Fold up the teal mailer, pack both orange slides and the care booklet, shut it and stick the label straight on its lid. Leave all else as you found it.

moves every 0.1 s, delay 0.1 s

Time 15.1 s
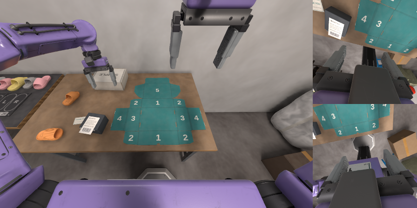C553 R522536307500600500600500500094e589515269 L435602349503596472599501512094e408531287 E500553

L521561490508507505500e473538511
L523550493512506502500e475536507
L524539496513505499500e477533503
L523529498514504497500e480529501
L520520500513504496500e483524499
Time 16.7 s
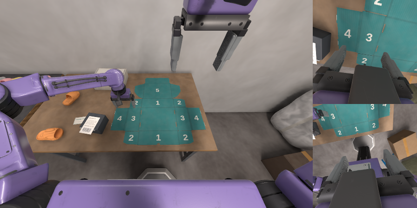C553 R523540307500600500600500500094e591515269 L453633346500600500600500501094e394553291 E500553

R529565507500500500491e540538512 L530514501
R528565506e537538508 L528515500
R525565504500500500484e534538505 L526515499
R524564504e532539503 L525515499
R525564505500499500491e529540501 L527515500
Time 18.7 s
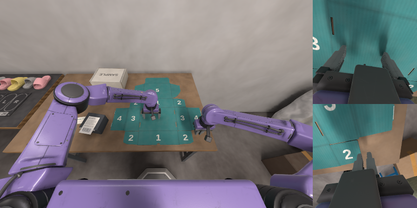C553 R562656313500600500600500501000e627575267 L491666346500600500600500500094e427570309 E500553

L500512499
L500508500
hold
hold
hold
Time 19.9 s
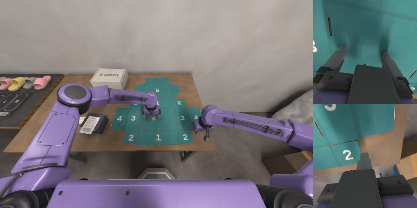C552 R562657314500600501600500501000e627575268 L491668347500600500600500500094e428572310 E500553

R500536501 L500510499
R500539500 L500511499
R499527501 L500512498
R498513501
R496506501
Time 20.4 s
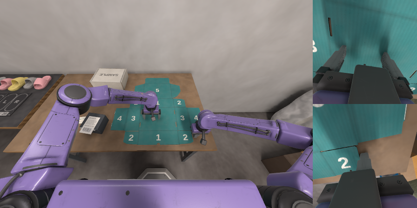C552 R561669313501600500600499501000e625578273 L491668347500600501600500500094e428572310 E500553

R495502502
R494502502
R494499502
R496495502
R497490502500500503500
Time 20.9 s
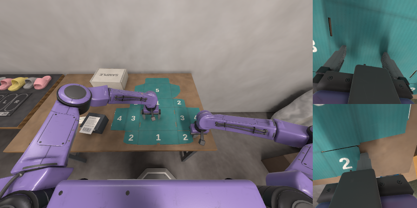C552 R560669314501600500600499501000e624578274 L491668347500600501600500500094e428572310 E500553

R496486502500500506500
R493482502500500509500
R491479502500500510500
R487477502500500511500
R483476502500500510500
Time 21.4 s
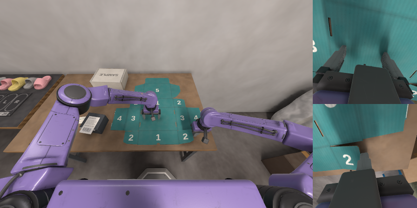C552 R558662314492600500600508501000e626576270 L490668347500600501600500500094e428572310 E500553

R477476502500500508500
R470478502
R462485502e489497524
R456492502e483499533 L499512499499500500500
R455498501500500500500
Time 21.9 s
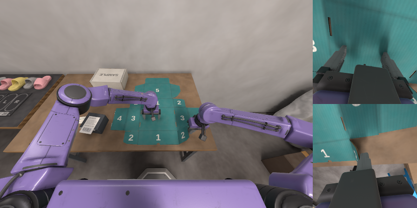C552 R547652313484599500599516501000e626574271 L491668347500600501600500501093e428572310 E500553

R456502501500500499500
R458509501500500496500
R460516501500500495500
R465524501500500494500e460507539
R470529501500500494500e461512532
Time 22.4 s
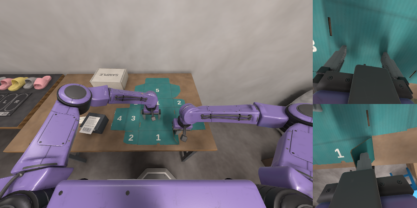C552 R526656313490599500599510501000e609573294 L491668347500600500600500501093e428572310 E500553

R479530502500499495500e469515523
R486528502500499496500
R493518501
R497509501500500499500
hold
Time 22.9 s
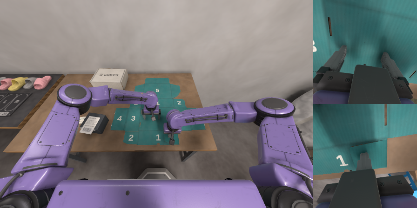C552 R520666313496600500600504502000e598578301 L491669347500600500600500501093e428572310 E500553

R502499502
R508482502499500503500
R517463502499500505500e531484480
R525450502499500507500e542478468
R529449504500500507500e542480463
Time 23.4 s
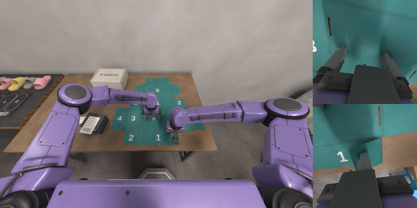C552 R524658313492600500600508501000e603575298 L491669347500600500600500501093e428572310 E500553

R531456514500500505500e534485466
R532466526499500504500
R531480540
R529493550499500500500
R526503556e493503508
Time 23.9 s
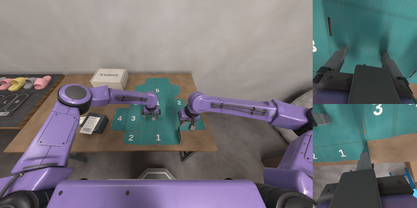C552 R537642323485599500599515501000e617569284 L491669347500600501600500501093e428572310 E500553

R525509558500500497500e488506514
R523514557500500496500e485507517
R523517557501500495500e481506520
R522519557501500495500e478507522
R522519557501500495500e475511524
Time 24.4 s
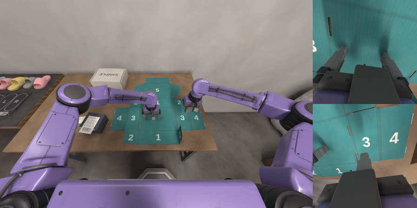C552 R548645348490599499599510501000e612570290 L491667347500600500600500501093e428571310 E500553

R522519557500500495500e472512523
R522521556500500494500e467516524
R522520557501500494500
R520519554501500495500
R514513538501500496500
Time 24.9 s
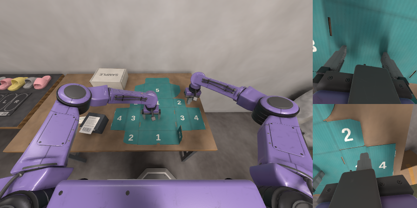C552 R559655375498600499600502502000e595578303 L491668347500600500600500501093e428571310 E500553

hold
hold
hold
hold
hold
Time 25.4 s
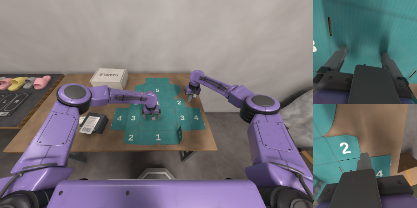C552 R561656379500600500600500502000e591579305 L491668347500600500600500501093e428571310 E500553

R500503502
R500503502
hold
hold
R499521501
R499537501500501500500
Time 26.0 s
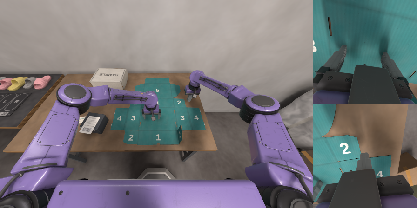C552 R561657379500600500600500502000e590580305 L491668347500600500600500501093e428571310 E500553

R499541500
R498528501
R497515501e496510500
R495506502
R494504502
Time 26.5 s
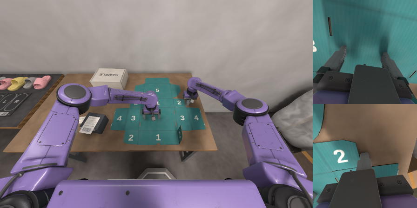C552 R560669379501600500600499501000e587585306 L491668347500600500600500501093e428571310 E500553

R493504502
R493501501
R494497501500500502500
R495492502500499504500 L498512499
R495487502500500506500 L499512499
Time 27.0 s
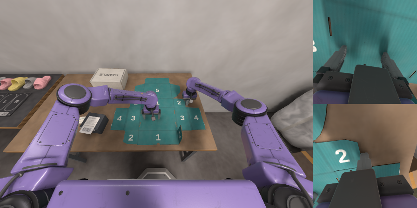C552 R559668379500600500600500500000e587585305 L491668347500600500600500501093e428571310 E500553

R492483502500500508500
R490480501500500510500
R486478502500500511500
R482476502501500511500
R475477502503500508500e509493496
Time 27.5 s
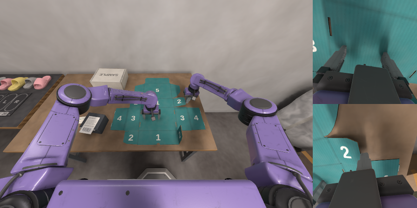C552 R557660379490599500599510500000e591582304 L490668347500600500600500501093e428571310 E500553

R469478502505500505500e507492497
R460485502506501502500e500493500
R455492503507501501500e495494502
R455498503508501500500e491494504
R456502502509501498500e488495505
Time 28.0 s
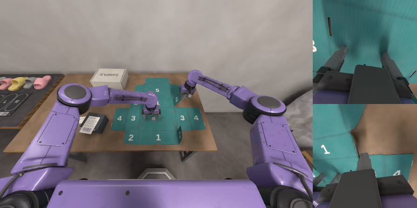C552 R542651379483598509599517501000e592578304 L491668347500600500600500501093e428571310 E500553

R458509500508501496500e482498508
R459516500507501495500e477502509
R464524501505501494500e470507511
R470530501503500494500e468510510
R479531501501500494500e470513508
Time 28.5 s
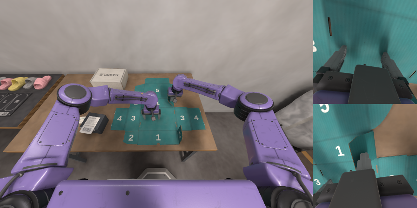C552 R524657379490597521600510501000e581580308 L491669347500600500600500501093e428572310 E500553

R486528501500500495500e476513505
R493519502
R497510502
hold
R501501502
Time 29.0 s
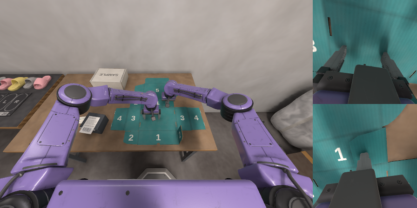C552 R519665379496598521600504501000e574583310 L491668347500600500600500501093e428572310 E500553

R507486502499500502500
R514470502499500505500
R521457503499500506500e532479493
R524456502498500506500e533482491 Le501505501
R526457502497500506500e530484490 Le501506500
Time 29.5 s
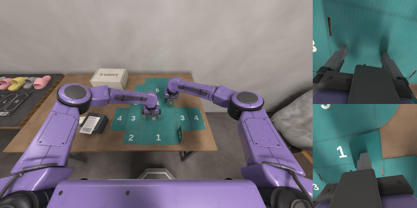C552 R524654379491597520600509501000e584577308 L491669347500600500600500501093e428572310 E500553

R524461500496499505500e525485490 L499508499
R510474489495499502500e516486493 L499491499
R493489475494499498500e506490497 L497471498
R480500464494500495500 L490457494
R476502460494500494521 L481457486
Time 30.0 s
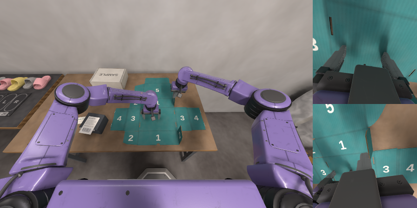C553 R529642372487598514599513501000e591571303 L490663345500600500600500501094e425566308 E500553

R475502460494500494500 L468474476e463477487
R476503462493499494536 L459491470500500500491e456486484
R476504462493499495500 L453502467e451492480
R477505463494500495521 L452504466499500500475e454494478
R480514467495500496500 L451504465e454495474
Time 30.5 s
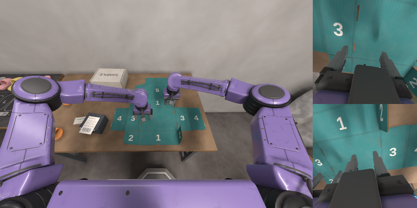C553 R519643357495600505600505501041e587567305 L477654336500600501600500501085e410559303 E500553

R485524475496500497521 L452503465500500501483e455497471
R492535485 L452504465e454501467
R497541494499500499510 L452504466499500501460
R500545499e492523504 L451504466499500500460
R500543500e493525502 L454504467499500500479
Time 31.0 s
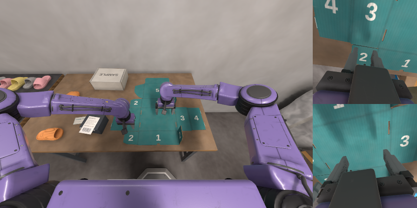C553 R513656346500600500600500500093e581573308 L453656319500600501600500501011e385559285 E500553

R500529500 L469503476
L485502488
hold
hold
L500500500
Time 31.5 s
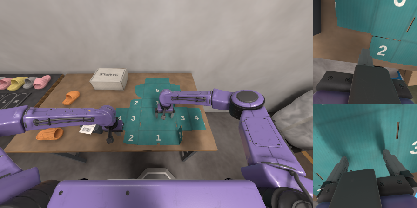C553 R513665347500600500600500500093e580577308 L443656311500600500600500501000e378561276 E500553

hold
hold
hold
hold
hold
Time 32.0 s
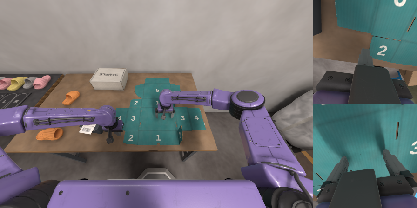C553 R513665347500600500600500500093e580577308 L443656311500600500600500501000e378561276 E500553

hold
R500500499
R500499498
hold
hold
R500500499
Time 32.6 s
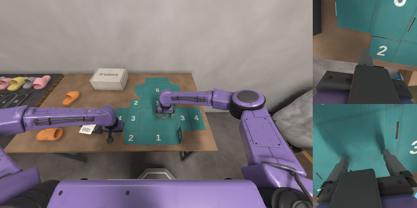C553 R513665346500600500600500500093e580577308 L443656311500600500600500501000e378561276 E500553

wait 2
R500505499 L501519499
R500511499 L501536499
R500516499500499500500 L501539499
R500515500 L501527500
R501512499 L503513500
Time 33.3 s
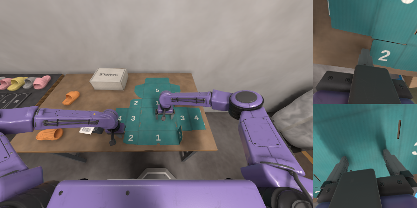C553 R513668346500600500600500501093e579578308 L443666311500600500600500501000e380563281 E500553

L504505500
L505501502
L506501502
L504498502
L503495502
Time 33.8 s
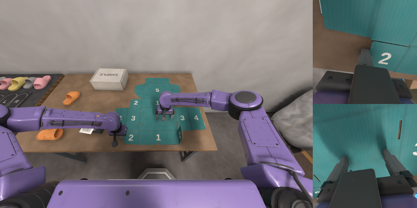C552 R513668347500600501600500501093e579578309 L444669311500600500600500501000e383564284 E500553

L503490502500500497500
L504486502500500495500
L506482502500500492500e484501480
L509479502500500490500
L512477502500500489500
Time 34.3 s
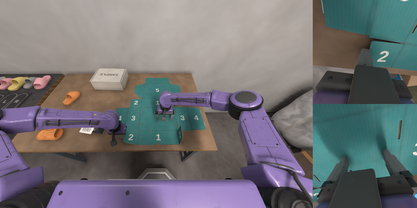C552 R513668347500600501600500501093e580578309 L445664311504600500600496501000e380563281 E500553

L516476502500500490500
L522476502500500493500
L529478502500500495500
L538484502
L544492502e527489532
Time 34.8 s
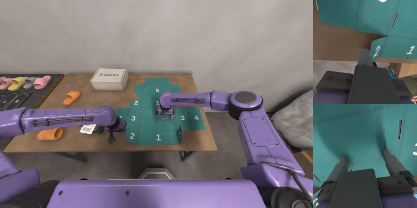C552 R513668347500600501600500501093e580578309 L452653312516599500599484501000e378562276 E500553

L546499502500500501500e533491538
L544503502500500502500
L542509502500500504500
L540515502500500505500
L536523502500500506500e549506534
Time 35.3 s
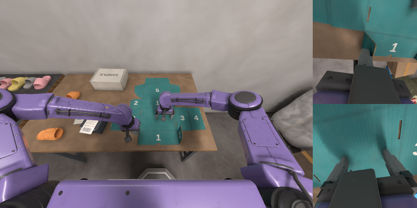C552 R513668347500600501600500501093e579578309 L471653312514599500599486501000e393557293 E500553

L530529502500500506500
L522531501500500505500
L514528501500500504500
L507518501
hold
